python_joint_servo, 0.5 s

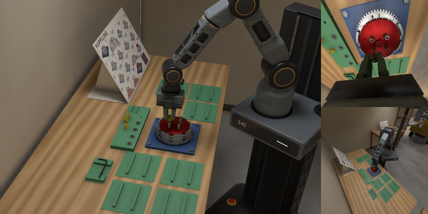R joints 43 28 119 0 34 107, 348 -266 115, 0 0 -100, -50 87 1, 17. Torso joints 591. Base. Camera 1421 600 1088, -63 -54 -56, -67 74 4
arm.servo_j([0.746, 0.482, 2.076, 0.001, 0.591, 1.871])
arm.gripper.move(0.017)
torso.move(0.591)
base.move(0.000, 0.000, 0.000)

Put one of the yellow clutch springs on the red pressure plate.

arm.servo_j([0.746, 0.512, 2.075, 0.001, 0.562, 1.871])
arm.gripper.move(0.014)
